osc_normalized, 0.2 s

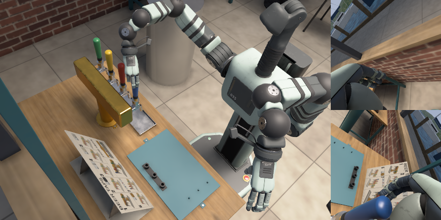R 468 -310 379, 0 0 -100, 47 88 0, 39, tips 12 13 104, 20 65 106, 5 64 105, -8 33 55. L 499 301 542, 1 0 -100, -66 -75 -1, 81, tips 13 10 103, 18 -89 104, 3 -89 105, -11 -90 102. Base. Camera 862 337 1237, -39 -43 -81, -80 60 7

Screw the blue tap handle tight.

[-0.005, -0.004, -0.003, 0.001, 0.006, 0.647, 0.31, 0.000, 0.035, 0.000, 0.000, -0.039, 0.000, 0.000, -0.041, 0.000, 0.000, 0.000, 0.000, 0.000, 0.000, 0.000, 0.000, 0.000, 0.000, -1.00, 0.000, 0.000, 0.000, 0.000, 0.000, 0.000, 0.000, 0.000, 0.000, 0.000, 0.000, 0.000, 0.000, 0.000, 0.000]
